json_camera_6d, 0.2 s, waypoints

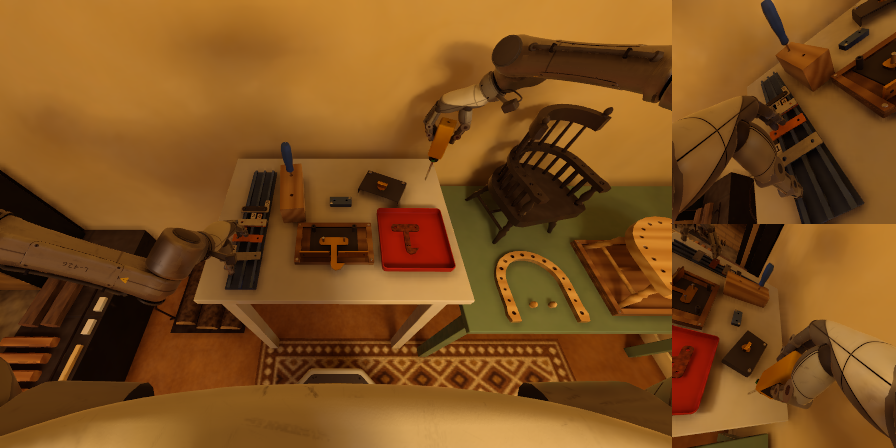R 290 -239 724, 2 54 84, -90 -35 25, 36, tips 14 23 134, 25 75 136, 7 75 136, -11 75 131. L -269 75 721, 5 56 83, -1 83 -56, 97, tips 10 4 134, 26 -109 135, 7 -109 136, -11 -43 72. Base. Head 0 55. Camera 682, 0 -57 -82
{"right": {"position": [0.290, -0.239, 0.724], "rotation": [-0.433, 0.762, -0.481, -0.901, -0.355, 0.248], "gripper": 0.036, "thumb": [0.014, 0.023, 0.134], "index": [0.025, 0.075, 0.136], "middle": [0.007, 0.075, 0.136], "ring": [-0.011, 0.075, 0.131]}, "left": {"position": [-0.269, 0.075, 0.721], "rotation": [0.999, -0.019, -0.042, -0.008, 0.830, -0.558], "gripper": 0.097, "thumb": [0.010, 0.004, 0.134], "index": [0.026, -0.109, 0.135], "middle": [0.007, -0.109, 0.136], "ring": [-0.011, -0.043, 0.072]}, "base": [0.000, 0.000, 0.000], "head": [0.000, 0.959]}

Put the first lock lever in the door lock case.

{"right": {"position": [0.290, -0.239, 0.723], "rotation": [-0.433, 0.763, -0.481, -0.901, -0.355, 0.248], "gripper": 0.021, "thumb": [0.017, 0.062, 0.120], "index": [0.022, 0.052, 0.128], "middle": [0.006, 0.063, 0.131], "ring": [-0.010, 0.070, 0.130]}, "left": {"position": [-0.267, 0.078, 0.719], "rotation": [0.984, 0.116, -0.136, -0.173, 0.817, -0.550], "gripper": 0.092, "thumb": [0.010, 0.005, 0.134], "index": [0.026, -0.107, 0.135], "middle": [0.007, -0.107, 0.136], "ring": [-0.011, -0.043, 0.070]}, "base": [0.000, 0.000, 0.000], "head": [0.000, 0.958]}
